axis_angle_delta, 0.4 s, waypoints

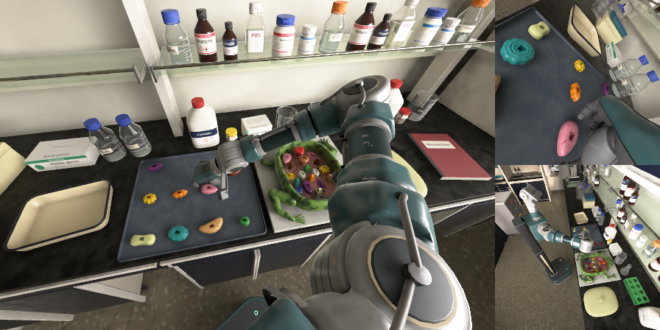R 504 -176 34, 16 -14 -98, 67 74 0, 50, tips 15 2 124, 15 91 126, 6 43 74, -10 40 66, -21 39 59. Base. Head -38 49. Camera 114 -52 602, 51 -40 -76, -61 -79 0

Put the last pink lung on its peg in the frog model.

position: 0.1 0.0 -1.5; rotation: -0.05 0.22 0.97 0.5; gripper: 4.5; thumb: 0.0 0.4 0.0; index: 0.0 -0.2 0.0; middle: 0.0 0.0 -0.1; ring: 0.0 0.0 0.0; little: 0.0 0.0 0.0
base: 0.0 0.0 0.0
head: 0.2 0.0
